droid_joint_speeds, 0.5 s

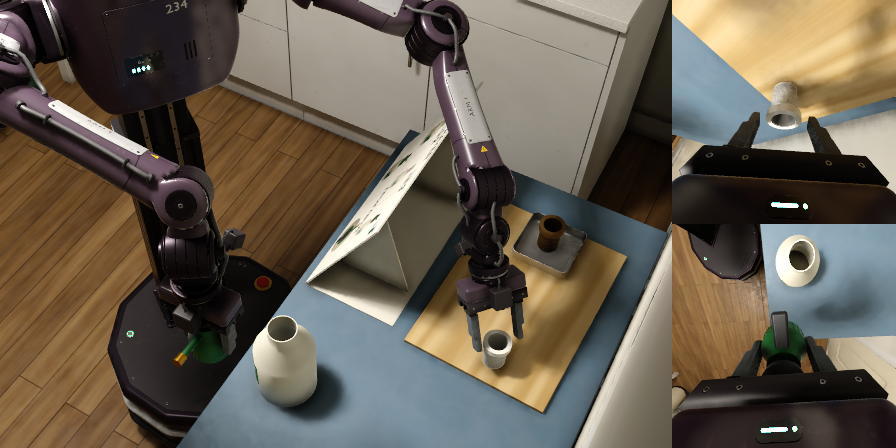R joints 121 11 -133 81 -58 36 -150, 569 -99 307, 0 1 -100, 80 61 0, 60. L joints 59 52 -81 64 -36 -10 88, 649 385 83, 50 -5 -86, 10 100 0, 68. Torso joints 885. Base. Camera 1304 -225 1487, -56 26 -79, 42 91 -1

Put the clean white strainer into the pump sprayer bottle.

[0.00, 0.00, 0.00, -0.01, 0.00, 0.00, 0.00, 0.54, 0.00, -0.02, 0.00, -0.03, 0.00, 0.00, 0.01, 0.75, 0.000, 0.000, 0.000, 0.000]
